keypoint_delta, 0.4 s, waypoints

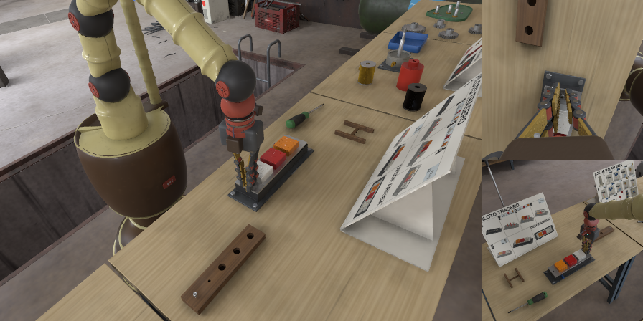R -33 563 580, 1 100 0, -90 1 43, 11. Base. Camera 628, -5 65 76, 100 8 0

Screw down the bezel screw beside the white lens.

R498501503485500491513500509 B500500500
